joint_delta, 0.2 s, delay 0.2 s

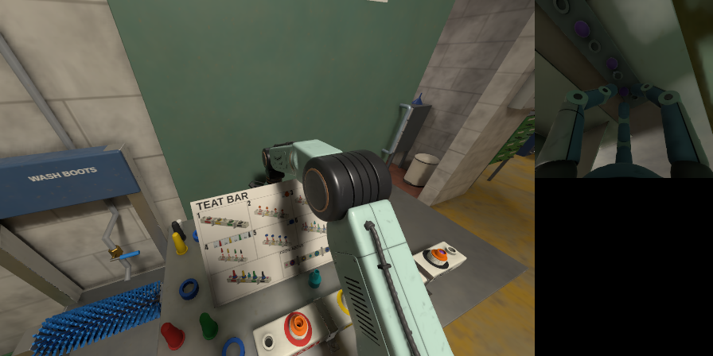R joints 4 30 74 0 64 61, 570 -39 37, 0 -1 -100, 42 -91 1, 25, tips 0 -20 147, 17 10 147, -18 11 147. Torso joints 127. Base. Camera 71 179 574, 77 -29 -56, -36 -93 0

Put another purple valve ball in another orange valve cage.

R500508509500483500475t500510500i492495500m507496500 B500500500
